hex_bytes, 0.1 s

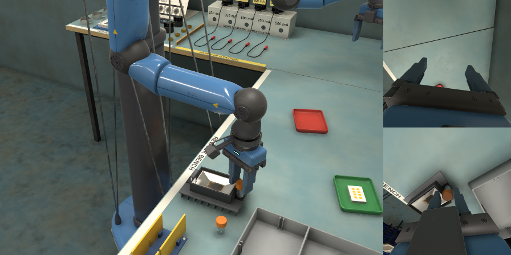R 120 643 688, 0 100 0, 62 1 -79, 34. L 620 508 1263, 5 100 0, 65 -4 -76, 94. Base. Camera 712, 0 57 82, 100 0 0

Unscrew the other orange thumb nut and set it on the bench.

800800800801803A9AA2B800800800800800800000800800800
